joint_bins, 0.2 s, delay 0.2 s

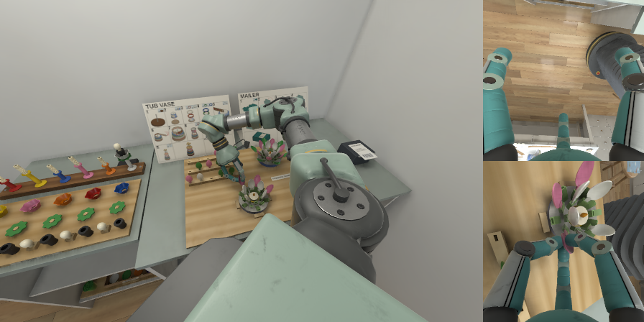R joints 81 60 -98 93 -124 133 57, 348 -391 93, -60 0 -80, -26 95 19, 3, tips 0 -8 145, 10 5 147, -7 4 145. L joints 115 44 -100 74 -120 127 -105, 554 333 340, 0 0 -100, 0 -100 0, 142, tips 0 82 147, 71 -41 147, -71 -41 147. Torso joints 375. Base. Head -51 45. Camera 78 -64 612, 45 -55 -70, -77 -63 0

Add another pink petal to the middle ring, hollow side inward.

126 128 129 128 128 126 129 0 128 128 128 128 128 128 128 128 128 128 128 128 128 128 128 128 255 128 128 128 128 128 128 128 128 128 128 128 128 128 128 128
